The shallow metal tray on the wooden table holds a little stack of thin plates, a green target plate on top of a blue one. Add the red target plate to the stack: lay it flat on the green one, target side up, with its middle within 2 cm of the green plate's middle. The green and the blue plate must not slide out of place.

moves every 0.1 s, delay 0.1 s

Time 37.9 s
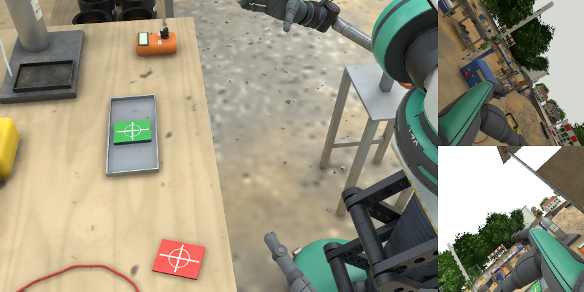C548 R530635482450485415426457551096t515488623i521606624m504606625r487607622l472604602e642682475 L507623312429485568570493571096t515512623i521394624m504394625r487393622l472396602e614693307

hold
Rm500498500
Ri498500500m500481499r500489501l500498501
Ri496500500m500456485r500458494l502476507
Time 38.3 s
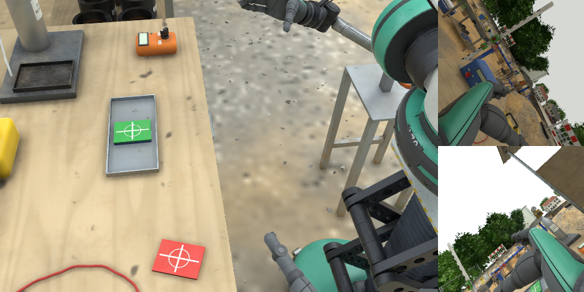C548 R530635482450485415426457551096t515488623i521606624m504602625r487605622l472604602e642682475 L507623312429485568570493571096t515512623i521394624m504394625r487393622l472396602e614693307

Ri495500500m502444462r502436467l506446496
Rm502457456r503447447l507438468
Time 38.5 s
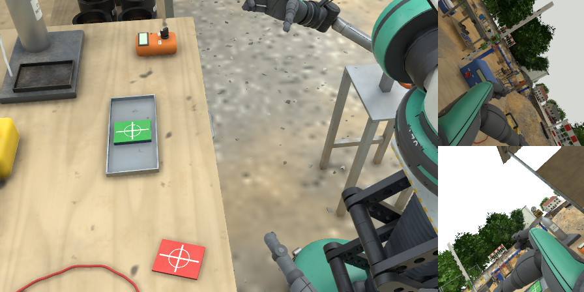C548 R530635482450485415426457551082t515488623i518606624m504563611r488565615l474579609e642682475 L507623312429485568570493571096t515512623i521394624m504394625r487393622l472396602e614693307

Ri498500500m502480467r502475452l504460454
Rm501495486l502487464
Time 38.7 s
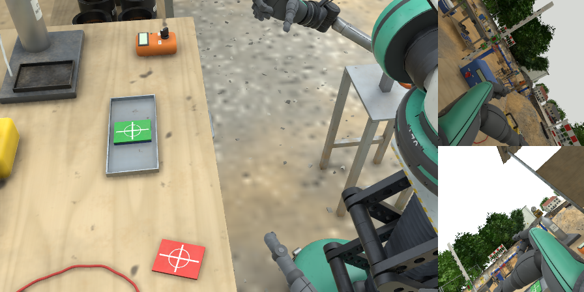C548 R530635482450485415426457551071t515488623i516604624m506544582r490539574l478538578e642682475 L507623312429485568570493571096t515512623i521394624m504394625r487393622l472396602e614693307

Rm500498493
Ri499499500m500500495r500500498l501501493
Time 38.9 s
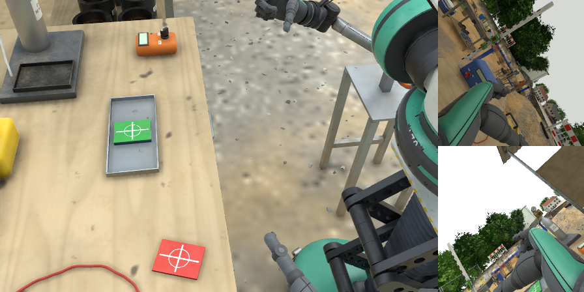C548 R530635482450485415426457551072t515488623i516605624m506543578r490540567l478539564e642682475 L507623312429485568570493571096t515512623i521394624m504394625r487393622l472396602e614693307

R493503493502498499500t500505501i499496501
R483507482506495499500
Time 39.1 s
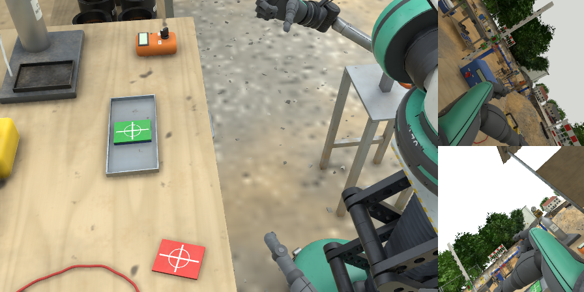C548 R529635481450486414425457551070t515489623i515603624m506543574r490540567l479539560e642682476 L507623312429485568570493571096t515512623i521394624m504394625r487393622l472396602e614693307

R473511470509491498500i500497501
R467513462512489497500
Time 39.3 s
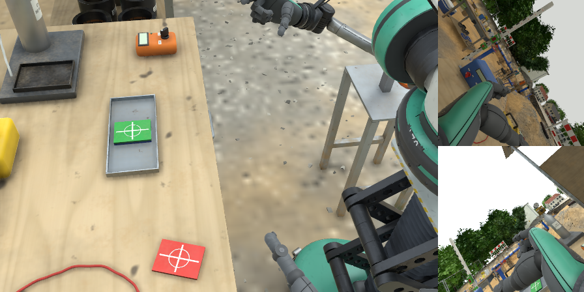C548 R524638475456491411422455543065t515493624i515601625m506543574r490540567l479539559e638682480 L507623312429485568570493571096t515512623i521394624m504394625r487393622l472396602e614693307

R465515458513488496500e471489538
R466515456513488496500e466486540
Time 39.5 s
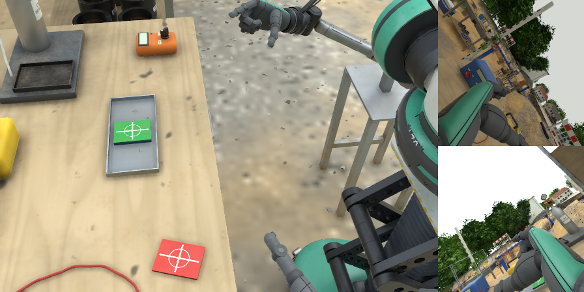C548 R517641467463501407417454532064t515493624i515601625m506543574r490540567l479539559e632680488 L507623312429485568570493571096t515512623i521394624m504394625r487393622l472396602e614693308

R467515454513488496500e461484538
R467516453514488497500e456482535
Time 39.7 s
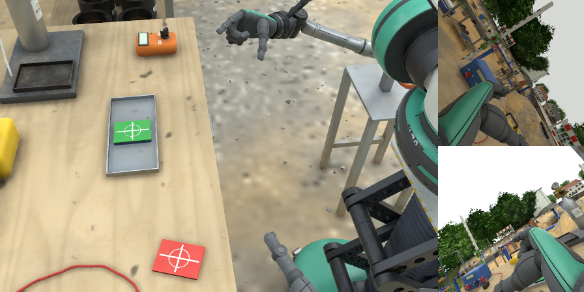C548 R510645458472510405414454521064t515493624i515600625m506543574r490540567l479539559e624678496 L507623312429485568570493571096t515512623i521394624m504394625r487393622l472396602e614694307

R468515452514488497500
R469515451514488496500
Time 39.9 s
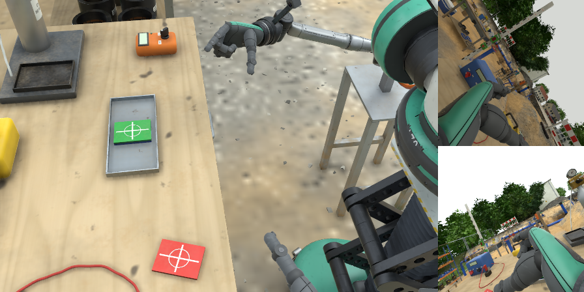C548 R502649445483522404411455505064t515493624i515600625m506543574r490540567l479539559e614673502 L507623312429485568570493571096t515512623i521394624m504394625r487393622l472396602e614693308

R470515450513489496500
R471515449513489496500
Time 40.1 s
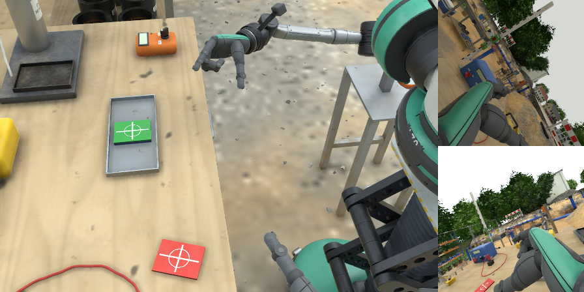C548 R498651438490528405410457497064t515493624i515600625m506543574r490540567l479539559e603668507 L507623312429485568570493571096t515512623i521394624m504394625r487393622l472396602e614693308

R473515451513489497500
R475515453514489497500e442486495
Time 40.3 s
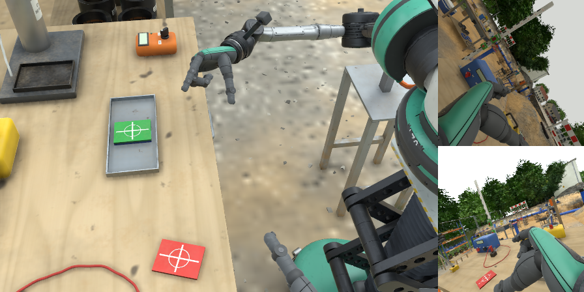C548 R492655428499537407410460485064t515493624i515600625m506543574r490540567l479539559e590664509 L507623312429485568570493571096t515512623i521394624m504394625r487393622l472396602e614693308

R476515453514489497500e444497483
R476515449513489497500
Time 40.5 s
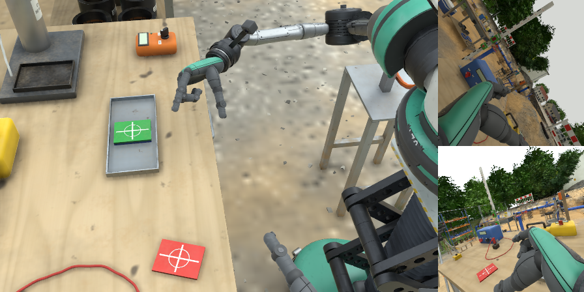C548 R488659419507545411410464475064t515493624i515600625m506543574r490540567l479539559e579663506 L507623312429485568570493571096t515512623i521394624m504394625r487393622l472396602e614694308

R477515446513489497500
R478517445514489497500
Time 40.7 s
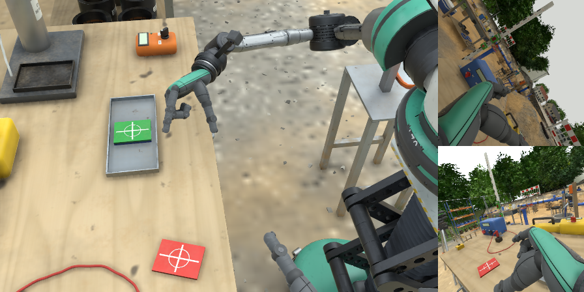C548 R483662409515552416412469464064t515493624i515600625m506543574r490540567l479539559e568664499 L507623312429485568570493571096t515512623i521394624m504394625r487393622l472396602e613693308

R480518445514488497500
R482519444514488497500
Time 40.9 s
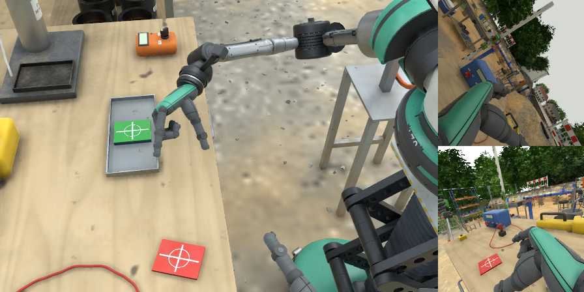C548 R479666398524559423415475454064t515493624i515600625m506543574r490540567l479539559e557664490 L507623312428485568570493571096t515512623i521394624m504394625r487393622l472396602e613693308

R484520443514488497500
R487522443514488497500
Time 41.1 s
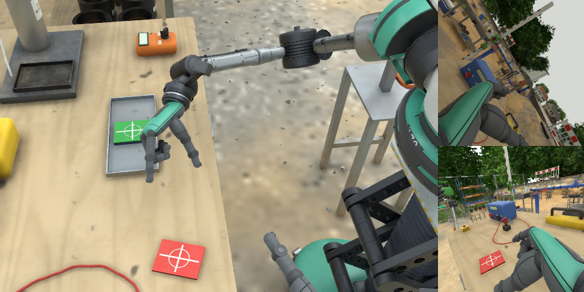C548 R476671387532565431419482445064t515493624i515600625m506543574r490540567l479539559e548663479 L507623312428485568570493571096t515512623i521394624m504394625r487393622l472396602e614693308

R492524445513488497500
R497527448513489498500
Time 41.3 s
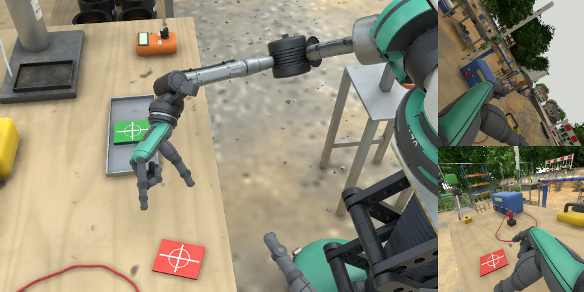C548 R474676377539570441423489437064t515493624i515600625m506543574r490540567l479539559e542660467 L507623312428485568570493571096t515512623i521394624m504394625r487393622l472396602e614693308

R502528456512490498500
R507525468510492499500
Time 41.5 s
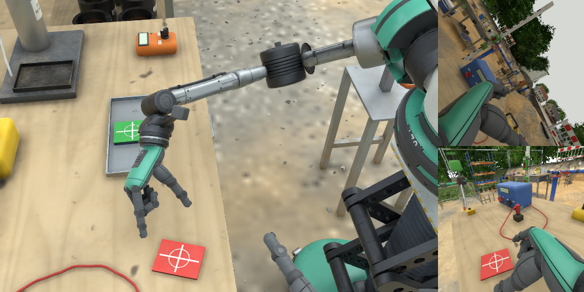C548 R474682368545574450428497430064t515493624i515600625m506543574r490540567l479539559e538658456 L507623312429485568570493571096t515512623i521394624m504394625r487393622l472396602e614693308

R508518481507495499500
R505508492
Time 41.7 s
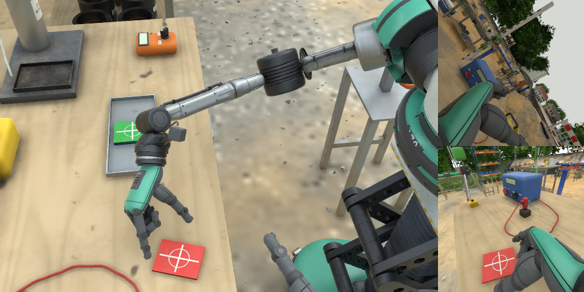C548 R476687363548576456431501427064t515493624i515600625m506543574r490540567l479539559e537657451 L507623312429485568570493571096t515512623i521394624m504394625r487393622l472396602e614693307

hold
hold
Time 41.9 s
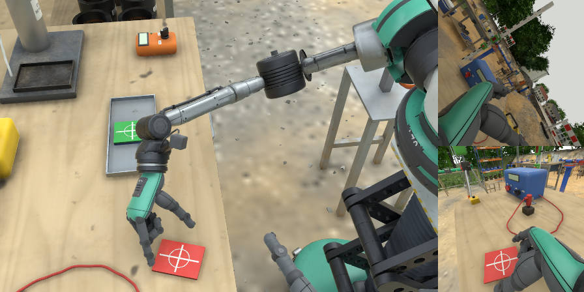C548 R476687363548576457432502427064t515493624i515600625m506543574r490540567l479539559e537657450 L507623312429485568570493571096t515512623i521394624m504394625r487393622l472396602e614693307

hold
R505507494e501502501
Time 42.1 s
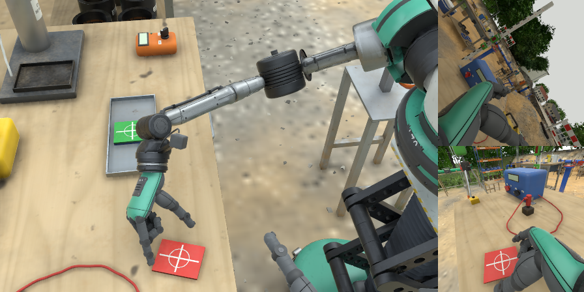C548 R476687363548576457431502427064t515493624i515600625m506543574r490540567l479539559e537657451 L507623312429485568570493571096t515512623i521394624m504394625r487393622l472396602e614693307

R510514488500501500500e503506500
R510517487e504507498
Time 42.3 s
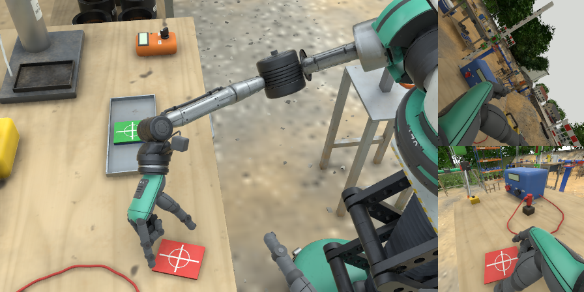C548 R478691360548576456431502428064t515493624i515600625m506543574r490540567l479539559e537658451 L507623312429485568570493571096t515512623i521394624m504394625r487393622l472396602e614693307

R506515491499502500500
R503511497500508500500
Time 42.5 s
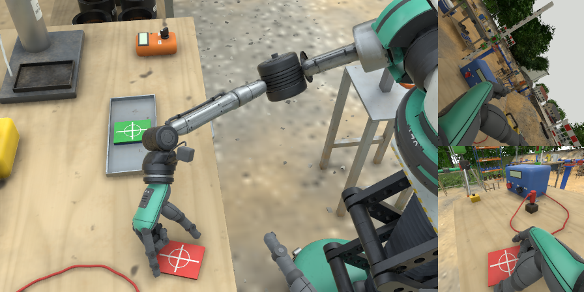C548 R479693359547576456430502428064t515493624i515600625m506543574r490540567l479539559e538659450 L507623312429485568570493571096t515512623i521394624m504394625r487393622l472396602e614693307

R503506501500514500500
R503501502500518501500
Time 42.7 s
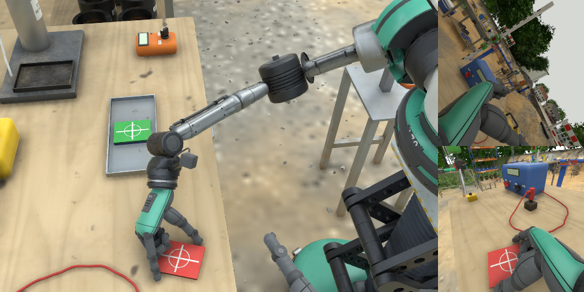C548 R479695359541576451422502437064t515493624i515601625m506543574r490540567l479539559e539661454 L507623312429485568570493571096t515512623i521394624m504394625r487393622l472396602e614693307

R503500502499519500500
R503500501500519500500
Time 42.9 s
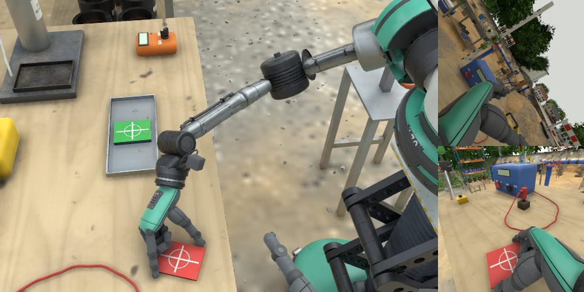C548 R479695359536576446416501446065t515493624i515601625m506543574r490540567l479539559e541663459 L507623312429485568570493571096t515512623i521394624m504394625r487393622l472396602e614693307

R503500501500518500500
R503500500500518500500
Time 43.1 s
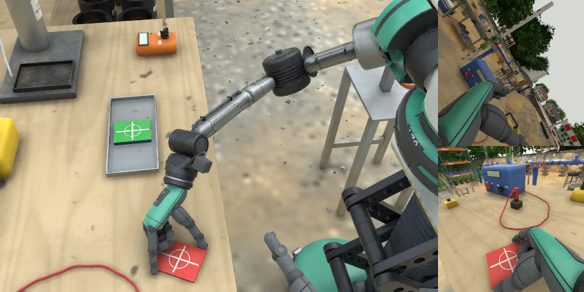C548 R480695359529577443410501457065t515493624i515601625m506543574r490540567l479539559e542664462 L507623312429485568570493571096t515512623i521394624m504394625r487393622l472396602e614693307

R503500500499518500500
R503499500499519500500e505505506
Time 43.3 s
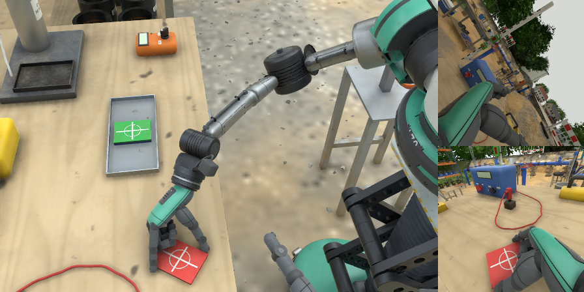C548 R480695359521577439405501468065t515493624i515601625m506543574r490540567l479539559e544665464 L507623312429485568570493571096t515512623i521394624m504394625r487393622l472396602e614693307

R502499500500519500500
R502499500500519500500
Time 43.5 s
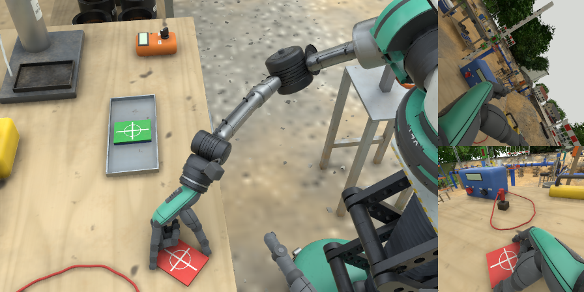C548 R480695359513577437402501481065t515493624i515601625m506543574r490540567l479539559e545666465 L507623312429485568570493571096t515512623i521394624m504394625r487393622l472396602e614693308

R502499500499516500500t500499500i500502499
R500495501500505500500t500498500
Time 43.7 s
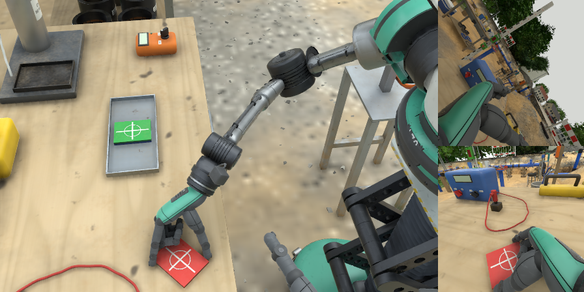C548 R480695359505576435400501493065t515492624i515601625m506543574r490540567l479539559e546669464 L507623312429485568570493571096t515512623i521394624m504394625r487393622l472396602e614693308

R498491501500492500500t500505500i500497500
R496488501500483500500t500511501i500490501
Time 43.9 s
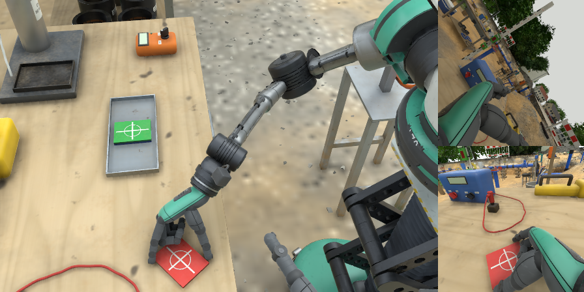C548 R480693359508576436401501489066t515492624i515601625m506543574r490540567l479539559e545667465 L507623312429485568570493571096t515512623i521394624m504394625r487393622l472396602e614693308

R495489503501480499500t500513498i500485495
R494489504501479500500t500511494
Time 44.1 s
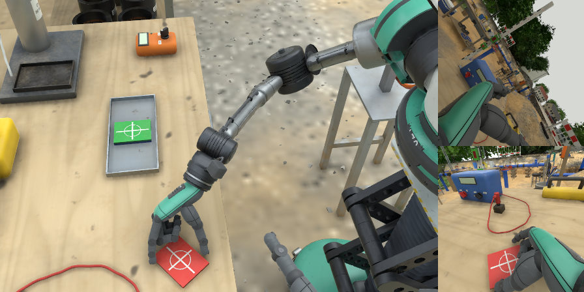C548 R480691359517577438403502476051t515501625i515591625m506543574r490540567l479539559e543664465 L507623312429485568570493571096t515512623i521394624m504394625r487393622l472396602e614693308

R493490504500479500500t500505499i500496501r500500499
R492492505500479500500t500499500i500500498
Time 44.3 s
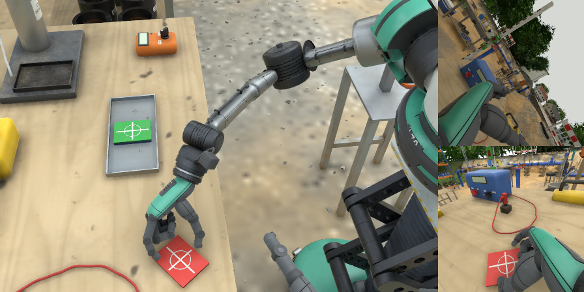C548 R478689360526577441408502462043t515507621i515587622m506543574r490540566l479539559e541661465 L507623312429485568570493571096t515512623i521394624m504394625r487393622l472396602e614693308

R491494506500480500500t500500497
R491496506500482500500t500502501i500496498
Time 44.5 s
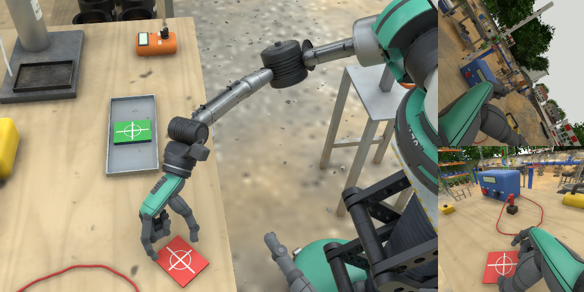C548 R477687362534577445414502449044t516505622i515586621m506543574r490540566l479539559e540659462 L507623312429485568570493571096t515512623i521394624m504394625r487393622l472396602e614693308

R493497505500484500500t500499500i500500498
R496498503500490500500t500501498i500501500
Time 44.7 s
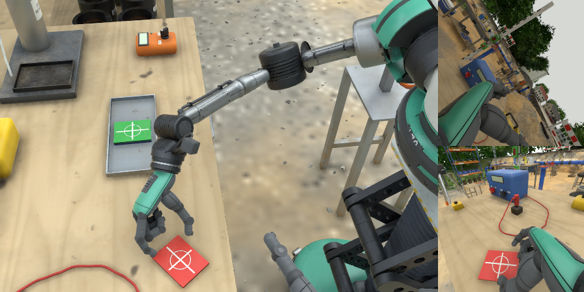C548 R476687363540576449420502440043t515506622i515585621m506543574r490540566l479539559e538658458 L507623312429485568570493571096t515512623i521394624m504394625r487393622l472396602e614693308

Rt499499497i500501499
R500500501t499501496
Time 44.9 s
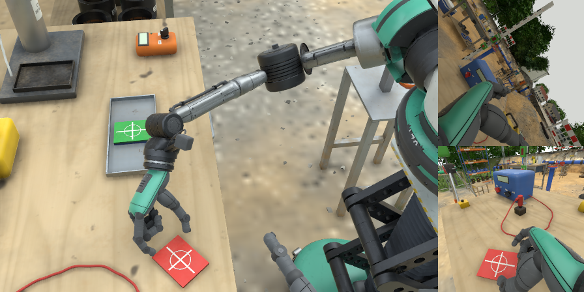C548 R475687363542576451422502437043t516507620i515586620m506543574r490540566l479539559e538657457 L507623312429485568570493571096t515512623i521394624m504394625r487393622l472396602e614693308

hold
hold
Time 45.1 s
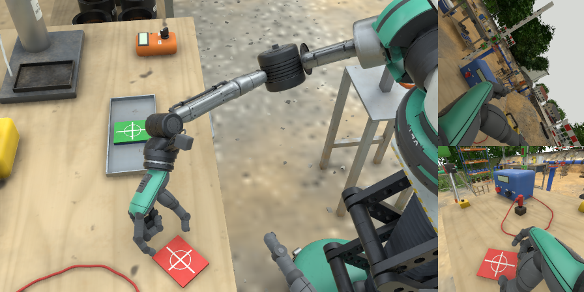C548 R475687363542576451422502437043t515507618i515586620m506543574r490540566l479539559e538657457 L507623312429485568570493571096t515512623i521394624m504394625r487393622l472396602e614693308

hold
R506506492500497500500
R511512485500493500500
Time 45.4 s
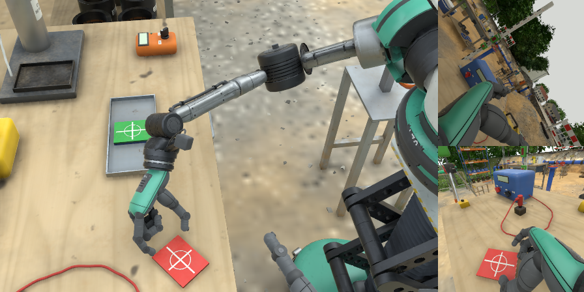C548 R476687363542576451423501436043t515507618i515586620m506543574r490540566l479539559e538657456 L507623312429485568570493571096t515512623i521394624m504394625r487393622l472396602e614693308

R512516484500493500500
R508515489500495500500
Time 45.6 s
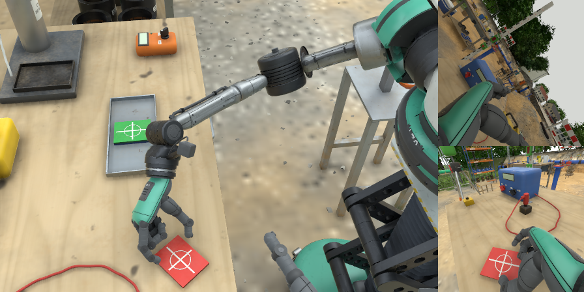C548 R479691359545576454427502432043t515507618i515586620m506543574r490540566l479539559e538659453 L507623312429485568570493571096t515512623i521394624m504394625r487393622l472396602e614693308

R505514494
R502512498
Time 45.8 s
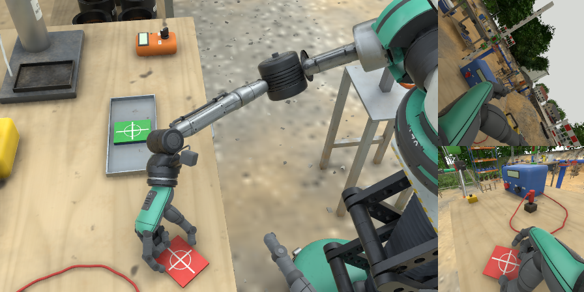C548 R480694357546576454428502430043t515507618i515586620m506543574r490540566l479539559e538660451 L507623312429485568570493571096t515512623i521394624m504394625r487393622l472396602e614693308

R500508500
R500505500
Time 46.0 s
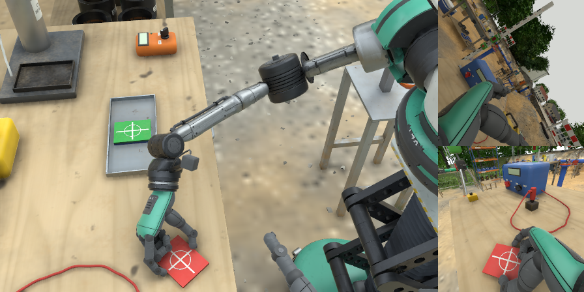C548 R480695357546576454428501430043t515507618i515586620m506543574r490540566l479539559e539660451 L507623312429485568570493571096t515512623i521394624m504394625r487393622l472396602e614693308

hold
Ri499501499
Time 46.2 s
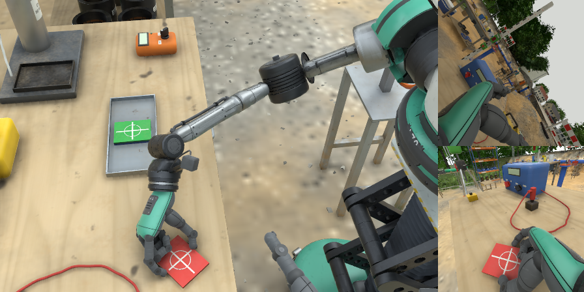C548 R480695357546576454428501430043t516507618i516585620m506543574r490540566l479539559e539660451 L507623312429485568570493571096t515512623i521394624m504394625r487393622l472396602e614693308

Rt499503497i499498495
Rt499506492i499496492
Ri500495492
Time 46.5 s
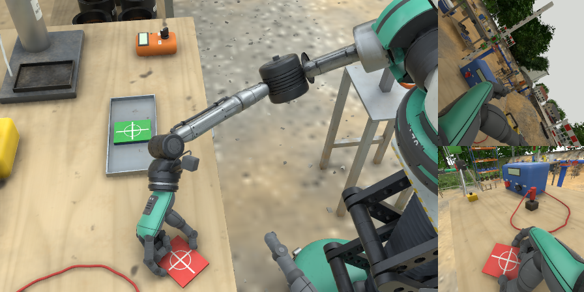C548 R480696357546576454428502430040t516509615i515584615m506543574r490540566l479539559e539660451 L507623312429485568570493571096t515512623i521394624m504394625r487393622l472396602e614693308

Rt499506493i500500502
R500501501t500502502i501495502
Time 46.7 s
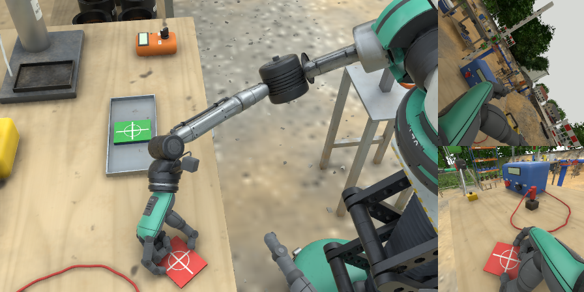C548 R480696357546576454428501430039t515510612i515585612m506543574r490540566l479539559e539660451 L507623312429485568570493571096t515512623i521394624m504394625r487393622l472396602e614693308

Rt500505503i501491501m500500497r500501498l500500498
Rt500505503i501490498r500500497
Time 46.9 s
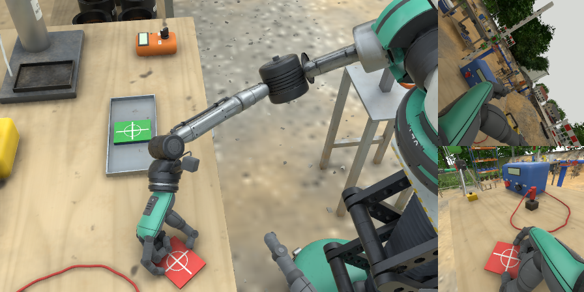C548 R480696357545576454428501430038t515511612i515585615m506543574r490540566l479539559e539660451 L507623312429485568570493571096t515512623i521394624m504394625r487393622l472396602e614693308

Rt500508500i500492498m500500497l501500497
Rt500508499m500500497r500500497
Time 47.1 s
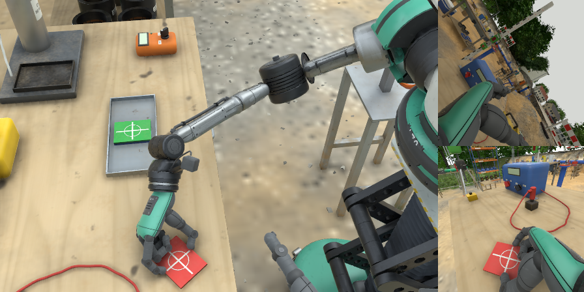C548 R480696357546576454428501430038t516510614i516584614m506544571r490540563l479540557e539660451 L507623312429485568570493571096t515512623i521394624m504394625r487393622l472396602e614693308

Rm500500497r500500497l501501498
Rm500500497l500500498
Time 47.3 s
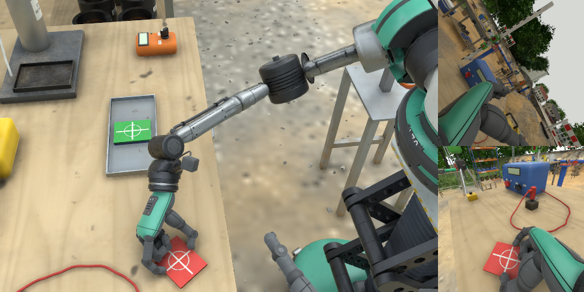C548 R480696357546576454428501430038t516510614i515584614m506544569r490540561l479540555e539660451 L507623312429485568570493571096t515512623i521394624m504394625r487393622l472396602e614693308

R500501500m500500497r500500497l500500498
R500496500
R500491500m500500497r500501497l500501498
